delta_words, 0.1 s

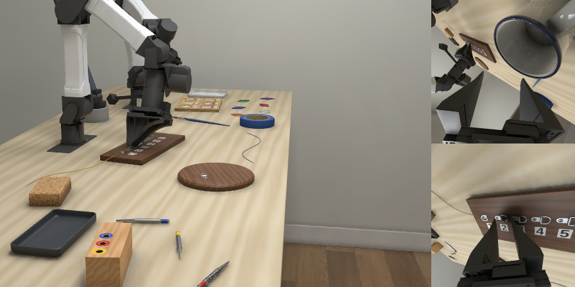R -217 399 1513, -11 93 -34, 31 36 88, 29. L -182 324 1916, 19 60 -77, 64 52 56, 75. Camera 432, 0 26 97, 100 -1 0

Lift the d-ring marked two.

R left 4 down 1 near 4 cw 1 L right 0
